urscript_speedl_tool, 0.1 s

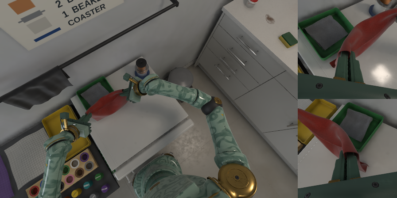R -128 743 267, -71 70 7, 13 4 99, 2. L -285 740 154, 19 69 69, 97 -5 -22, 2. Base. Camera 1795, 0 95 31, 100 0 0

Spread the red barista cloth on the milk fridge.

speedl(in_tool([-0.059, -0.035, 0.011, -0.07, -0.10, 0.45]), a=5) # right
rq_move(255) # right
speedl(in_tool([-0.062, 0.035, 0.016, 0.03, -0.10, -0.48]), a=5) # left
rq_move(244) # left
set_base([0.000, 0.000, 0.00])
